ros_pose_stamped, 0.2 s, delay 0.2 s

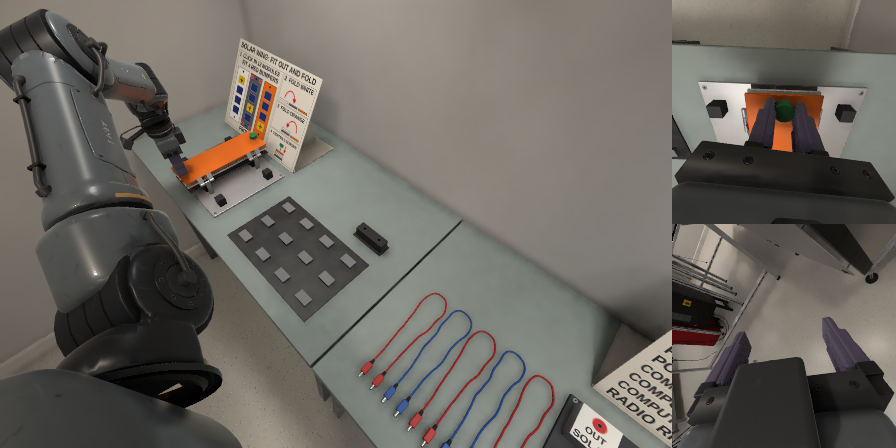R -416 -257 949, -78 -20 -59, 15 86 -49, 94. L -35 853 877, 0 0 -100, -28 96 0, 24. Base. Head 72 52. Camera 184 72 1462, 20 59 -78, 95 -32 0
right_pose: {position: {x: -0.4164, y: -0.2568, z: 0.9493}, orientation: {x: -0.177, y: -0.874, z: 0.197, w: 0.408}}
right_gripper: {position: 0.0940}
left_pose: {position: {x: -0.0354, y: 0.8533, z: 0.8771}, orientation: {x: -0.142, y: 0.990, z: 0.000, w: 0.001}}
left_gripper: {position: 0.0244}
base: {forward: 0.0000, left: 0.0000, turn_left: 0.000}
head: {pan: 1.248, tilt: 0.902}

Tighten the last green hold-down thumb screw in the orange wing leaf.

left_pose: {position: {x: -0.0354, y: 0.8533, z: 0.8771}, orientation: {x: 0.047, y: 0.999, z: -0.001, w: 0.001}}
left_gripper: {position: 0.0164}
